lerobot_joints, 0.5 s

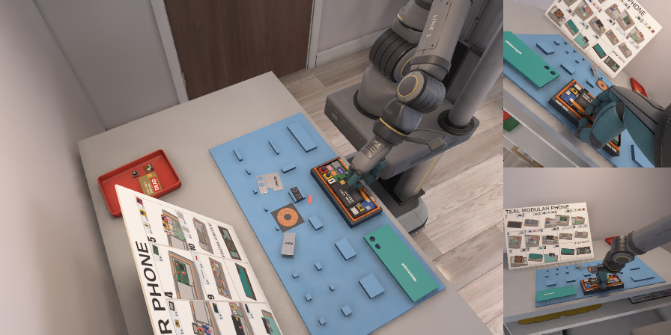R joints -2 -17 47 138 -26 27 74, 318 237 850, 0 12 -99, 100 -1 0, 3, tips 15 28 90, 15 50 91, 6 36 62. Torso joints 410. Base. Camera 684 509 1490, -23 -54 -81, -89 45 -4
{"j1.pos": -2.0, "j2.pos": -16.8, "j3.pos": 47.0, "j4.pos": 137.9, "j5.pos": -26.5, "j6.pos": 27.3, "j7.pos": 74.4, "grip.pos": 3, "thumb_x.pos": 14.8, "thumb_y.pos": 28.0, "thumb_z.pos": 90.3, "index_x.pos": 15.1, "index_y.pos": 50.2, "index_z.pos": 91.4, "middle_x.pos": 5.6, "middle_y.pos": 36.3, "middle_z.pos": 62.2, "t1.pos": 410.0, "forward.pos": 0.0, "left.pos": 0.0, "turn_left.pos": 0.0}

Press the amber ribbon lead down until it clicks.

{"j1.pos": 1.5, "j2.pos": -15.3, "j3.pos": 50.9, "j4.pos": 138.9, "j5.pos": -30.4, "j6.pos": 25.2, "j7.pos": 78.8, "grip.pos": 4, "thumb_x.pos": 14.9, "thumb_y.pos": 28.2, "thumb_z.pos": 90.4, "index_x.pos": 14.8, "index_y.pos": 50.1, "index_z.pos": 91.4, "middle_x.pos": 5.5, "middle_y.pos": 36.4, "middle_z.pos": 62.3, "t1.pos": 409.7, "forward.pos": 0.1, "left.pos": -0.1, "turn_left.pos": 0.0}
